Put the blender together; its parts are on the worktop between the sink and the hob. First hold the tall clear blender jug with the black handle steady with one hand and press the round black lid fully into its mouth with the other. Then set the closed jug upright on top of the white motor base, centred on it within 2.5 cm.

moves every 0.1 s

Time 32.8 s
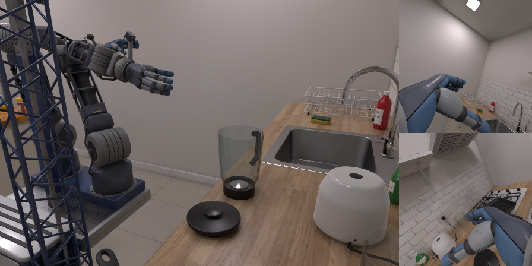C519 R483529436597522506504509401081t513490603i518589604m503590605r489590602e386521523 L429515580593518469465539415080t513510603i518411604m503411605r489410602e356502497

R500500499 L500499499
R500502499e500503500 L500502499
R499509499e500510500 L499509499e500510500
R499517499e500517500 L499517499e500517500
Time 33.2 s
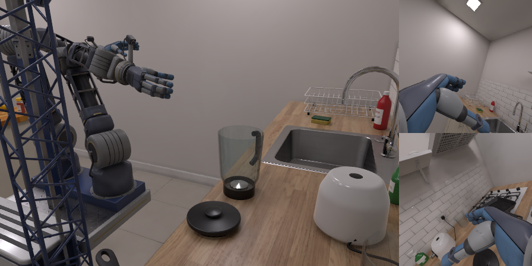C519 R483532436597522506504509401081t513490603i518589604m503590605r489590602e386522523 L429518580593518469465539415080t513510603i518411604m503411605r489410602e356504497

R500521499e500520500 L500520499e500520500
R500519499e501520500 L500518499e500521499
R500512499e501515501 L500512498e500515499
Re501506501
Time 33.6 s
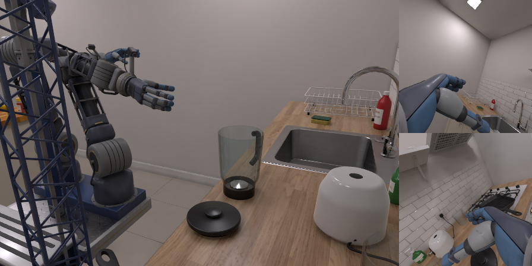C519 R483539436597522506504509401081t513490603i518589604m503590605r489590602e386531523 L429525580593518469464539415080t513510603i518411604m503411605r489410602e356512497

L499500499
hold
hold
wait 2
Ri499500500m500489500r500496501
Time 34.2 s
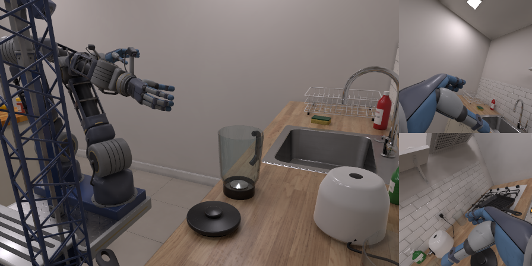C519 R483538436597522506504509401081t513490603i518589604m503589605r489590602e386531523 L429525580593518469465539415080t513510603i518411604m503411605r489410602e356512497

Ri497500500m500467492r500476499
Ri496500500m501453473r501450481
Ri496500500m502462461r502451459
Rm502481467r503472456
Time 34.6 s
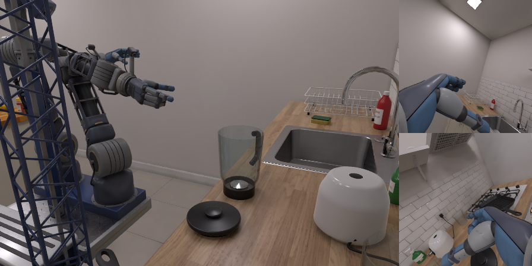C519 R483538436597522506504509401062t513490603i513589604m505539573r491535573e386531523 L429525580593518469465539415080t513510603i518411604m503411605r489410602e356512497

Rm501495483
Rr500500491
Rm500500498r500500497
hold
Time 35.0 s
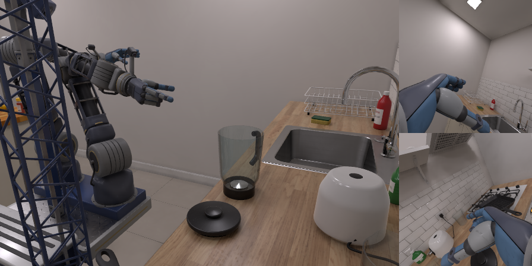C519 R483538436597522506504509401061t513489603i513589604m505537563r492533556e386531523 L429525580593518469465539415080t513510603i518411604m503411605r489410602e356512497

Le494500501
Le490500503
Le489501503
Le489501503
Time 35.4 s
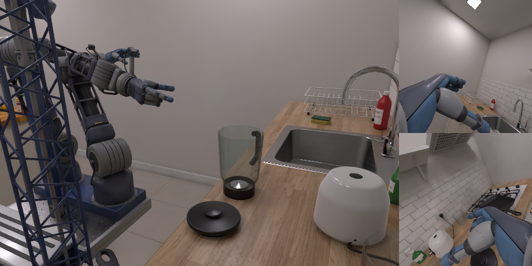C519 R483539436597522506504509401061t513489603i513589604m505537562r492533555e386531523 L429525580593518469464539415080t513510603i518411604m503411605r489410602e353512498

Le489501503
R501500496t500505501i500492501 L504498497500501501500t500489501i500512501m500512500r500512500
R505501490500499501500e495492481 L510498493500504502500
R511500483500497503500t500507501e495486468 L520499488499507503500t500487501i500512500m500512500r500511500
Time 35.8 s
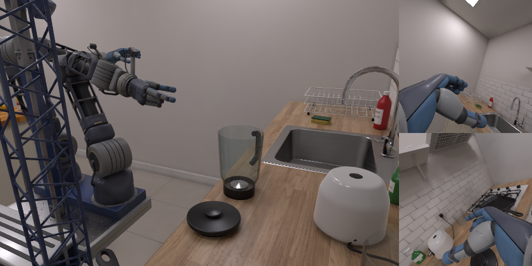C519 R485539434597523507505509401053t513494604i513581605m505537562r492533555e385529520 L432524579592520465460538417066t513500605i518423606m503421605r489421602e350512500

R516500477499496504500t500506501i500495501e501482461 L530500483498510504500t500489500i500511500m500512500r500512500
R520502472499495504500t500503500i500500501e508479456 L539502479498512506500t500497500i500501500m500501500r500507500
R523504468499494505500i500501500 L545504476498514507500t501486499i500507500m500504499r500506500
R525508466498493506500 L547508476498515507500t500496500i500504500m500505500r500503500
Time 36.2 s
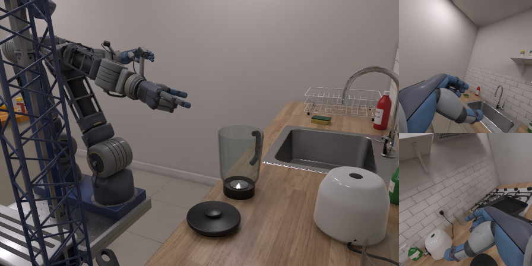C519 R494540422594530515513508401048t513498604i513580606m505537562r492533555e388520501 L449526569581526448442531425047t513489605i518430606m503428605r490430602e355511505

R525512465497493506500 L547511477499514507500t500497500m500505500
R524517466497492507500 L546514476500513507500t500494499i500504499m500502500
R523522469497491508500e538487466 L545516476500513506500t500501500i500500499m500501500
R520528474496491508500e544489475 L545517477500512506500i500499500
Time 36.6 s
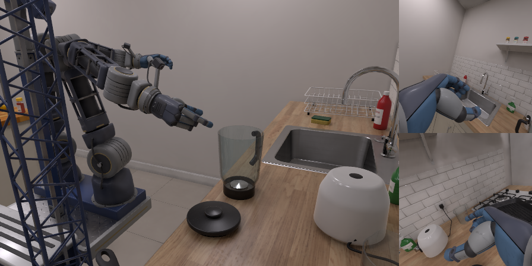C519 R505549408587542525525506403048t513498604i513581605m505537562r492533555e401514481 L470533559566533432425524439041t513486604i518434605m503432605r490431602e365511515

R515533478496490508500 L545519477500511506500
R510538485496490508500 L543520476500511505500
R506542493496491508500 L542521475501510505500
R501543499495492507500 L542521475501510505500
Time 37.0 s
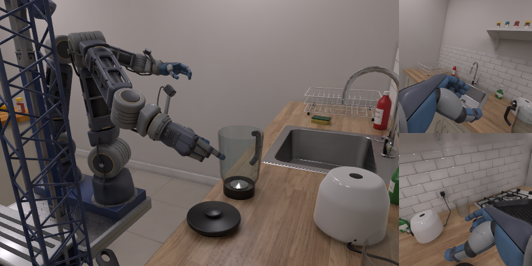C519 R509567404577553534538503408048t513498604i513581605m505537562r492533555e420511474 L489543548551539423414517452044t513489605i518432605m503432605r490431602e378513523

R498543503496492506500 L541521474501509504500
R496542506496493505500 L540522473501509504500
R494541509496494505500 L540522472502508504500
R493538511497494505500 L539523471502508504500
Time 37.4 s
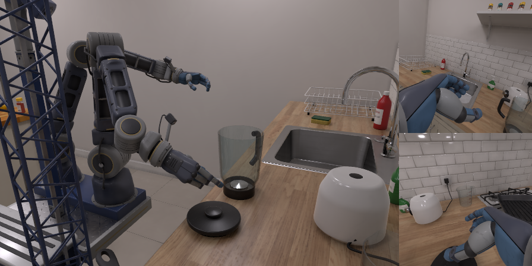C519 R507586407569561538547501412048t513498604i513581605m505537562r492533555e433512472 L507553536537543418407512465044t513489605i518432605m503432605r490431602e393518530

R493535511497494504500 L538523470502508504500
R493530510497495503500 L537523470501508503500
R493525509498497503500 L536523469501507503500
R494520507499498502500 L535523468502507503500
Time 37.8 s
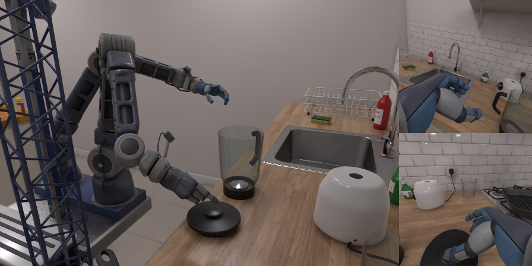C519 R504599412564566540553500415048t513498604i513581605m505537562r492533555e442513470 L523564523524547415403507476044t513489605i518432605m503432605r490431602e409526533

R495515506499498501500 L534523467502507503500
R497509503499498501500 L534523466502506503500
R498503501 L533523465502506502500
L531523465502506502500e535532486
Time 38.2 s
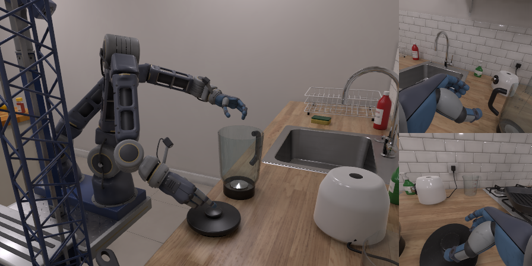C519 R503602413562567540554500416048t513498604i513581605m505537562r492533555e445514468 L538575508513550415401504487044t513489605i518432605m503432605r490431602e426538531

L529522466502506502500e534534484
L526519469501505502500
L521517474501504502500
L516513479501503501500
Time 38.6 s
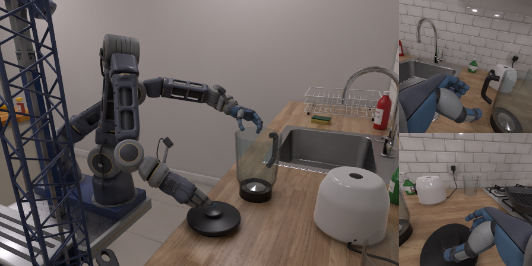C519 R503602413562567540554500416048t513498604i513581605m505537562r492533555e445514469 L549583496505552415400500494044t513489605i518432605m503432605r490431602e439553525

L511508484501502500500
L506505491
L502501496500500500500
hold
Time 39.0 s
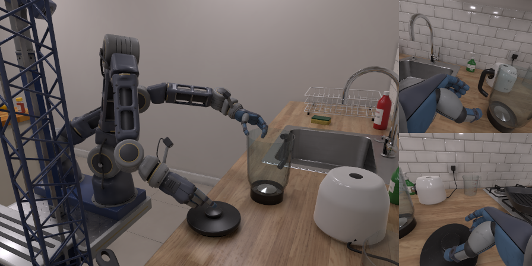C519 R503602413562567540554500416048t513498604i513581605m505537562r492533555e445514469 L551585492504553415400500496044t513489605i518432605m503432605r490431602e443559523

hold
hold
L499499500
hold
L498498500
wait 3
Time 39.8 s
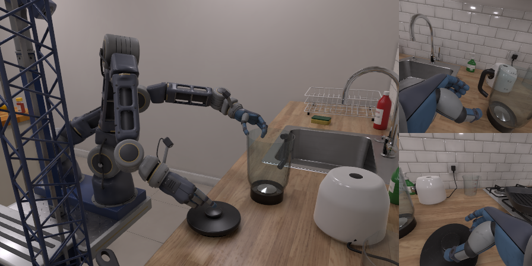C519 R503602413562567540555500416048t513498604i513581605m505537562r492533555e445514468 L551585493504553415400500496044t513489605i518432605m503432605r490431602e443559523

R502508502 L502499497498497500500
R506517505 L505499494496493500500
R509522507 L509500491494490499500
R510523508 L511500489492487498500
